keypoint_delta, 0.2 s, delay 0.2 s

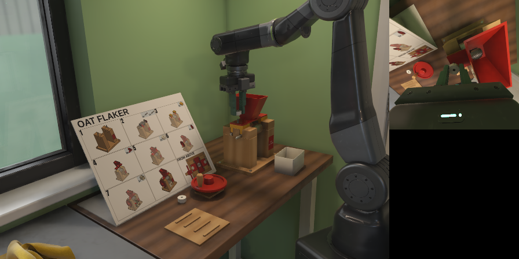R 130 295 1133, 0 100 0, 87 0 49, 24. Base. Camera 503, -1 30 95, 100 5 0

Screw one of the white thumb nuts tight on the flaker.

R500504499522500512480501488 B500500500
